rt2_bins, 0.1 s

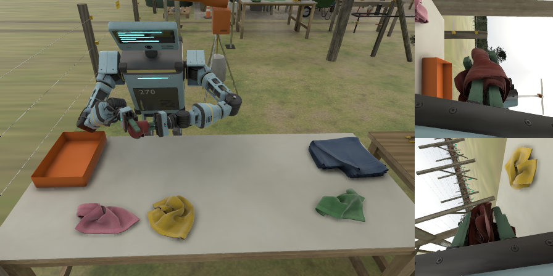R 608 -33 270, 80 55 -25, -20 -15 -97, 35. L 577 -20 274, 43 -90 7, -23 -4 97, 6. Base. Camera 1580 203 931, -81 6 -58, 7 100 1

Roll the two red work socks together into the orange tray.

0 128 128 128 128 128 128 190 128 128 128 128 128 128 235 128 128 128
